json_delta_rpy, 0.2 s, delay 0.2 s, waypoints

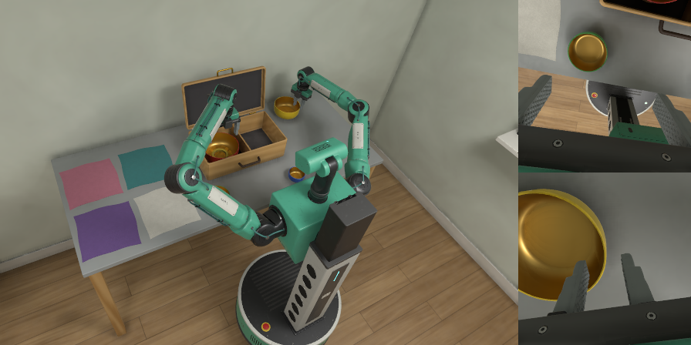R 747 -415 910, 1 1 -100, -94 -35 -1, 36. L 448 226 1175, 0 0 -100, 0 -100 0, 110. Base. Camera -589 790 2293, 53 -40 -75, -50 -86 11

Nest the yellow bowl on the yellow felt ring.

{"right": {"position": {"x": -0.6, "y": -5.5, "z": -25.0}, "rotation": {"roll": -0.1, "pitch": 0.3, "yaw": 0.0}, "grip": 0.26}, "left": {"position": {"x": -0.2, "y": 0.3, "z": 0.0}, "rotation": {"roll": 0.0, "pitch": -0.1, "yaw": 0.0}}}
